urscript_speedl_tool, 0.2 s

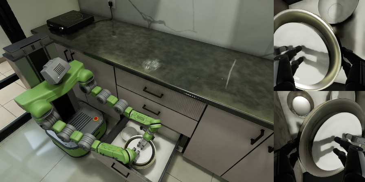R -35 1216 482, 12 93 34, 60 -34 73, 92, tips 19 -60 146, 18 49 148, -18 49 148, -18 -60 147. L 54 1222 601, -32 94 -12, 58 29 76, 104, tips 18 64 146, 18 -56 147, -18 -55 147, -18 66 145. Camera 1515, 0 71 70, 100 0 0

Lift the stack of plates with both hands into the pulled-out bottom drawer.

speedl(in_tool([-0.008, -0.006, 0.020, -0.02, 0.01, -0.08]), a=5) # right
rq_move(88) # right
set_thumb([0.000, -0.024, -0.001]) # right
set_index([0.000, 0.027, -0.002]) # right
set_middle([0.000, 0.027, -0.002]) # right
set_ring([0.000, -0.033, -0.005]) # right
speedl(in_tool([-0.003, 0.011, 0.019, 0.03, 0.00, -0.09]), a=5) # left
rq_move(99) # left
set_thumb([0.000, -0.037, 0.004]) # left
set_index([0.000, 0.057, 0.005]) # left
set_middle([0.000, 0.057, 0.005]) # left
set_ring([0.000, -0.051, 0.003]) # left
